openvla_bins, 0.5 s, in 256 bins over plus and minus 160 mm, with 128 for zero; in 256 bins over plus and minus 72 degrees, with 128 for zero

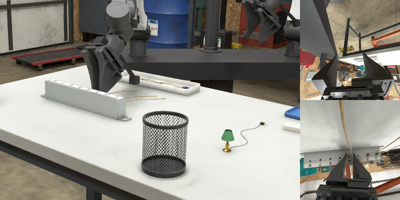R -127 -14 1251, -41 77 -50, 79 2 -62, 20. L 350 -209 1657, -64 76 12, 33 41 -85, 75. Camera 389, 3 -95 -30

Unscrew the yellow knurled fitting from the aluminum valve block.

128 130 129 92 141 82 66 128 128 128 128 128 128 255
